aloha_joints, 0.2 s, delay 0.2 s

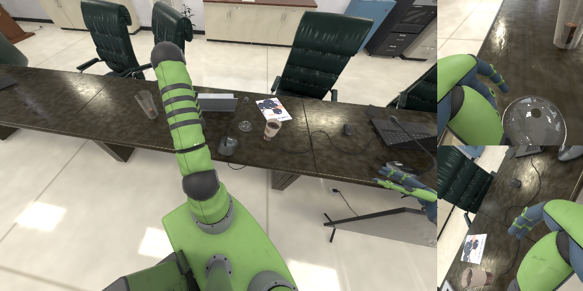R joints 2 16 -2 123 83 32 -35, 581 -93 1124, -1 95 -31, 91 -11 -40, 118, tips 15 -28 141, 23 110 144, 6 110 144. L joints 67 29 2 130 61 -53 35, 185 731 813, 21 45 -87, 91 -42 0, 80, tips 15 24 142, 15 -107 144, 6 -34 80. Torso joints 493. Camera 12 60 1595, 32 46 -83, 83 -56 0
[1.163, 0.499, 0.035, 2.275, 1.061, -0.917, 0.603, 0.67, 0.015, 0.024, 0.142, 0.015, -0.107, 0.144, 0.006, -0.034, 0.080, 0.030, 0.280, -0.039, 2.155, 1.456, 0.560, -0.619, 1.00, 0.015, -0.028, 0.141, 0.023, 0.110, 0.144, 0.006, 0.110, 0.144, 0.493]

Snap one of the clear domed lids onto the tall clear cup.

[1.183, 0.577, 0.008, 2.141, 1.052, -0.865, 0.559, 0.65, 0.015, 0.022, 0.143, 0.015, -0.106, 0.144, 0.007, -0.034, 0.080, 0.030, 0.280, -0.039, 2.155, 1.456, 0.560, -0.619, 1.00, 0.015, -0.028, 0.141, 0.023, 0.110, 0.144, 0.006, 0.110, 0.144, 0.493]
